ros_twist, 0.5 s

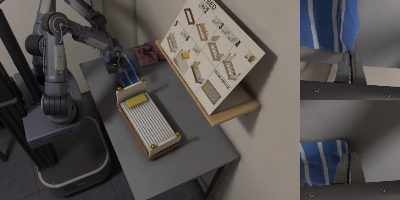R 397 -29 848, 0 0 -100, -100 -1 0, 3. L 383 182 851, 0 0 -100, -100 -1 0, 2. Base. Camera 138 -1022 2019, 25 54 -81, 91 -40 1

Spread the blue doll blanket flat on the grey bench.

right_twist: {linear: {x: -0.086, y: -0.001, z: -0.075}, angular: {x: 0.00, y: 0.00, z: 0.00}}
right_gripper: {position: 0.004}
left_twist: {linear: {x: -0.088, y: -0.001, z: -0.076}, angular: {x: 0.00, y: 0.00, z: 0.00}}
left_gripper: {position: 0.005}
cmd_vel: {linear: {x: 0.000, y: 0.000}, angular: {z: 0.000}}
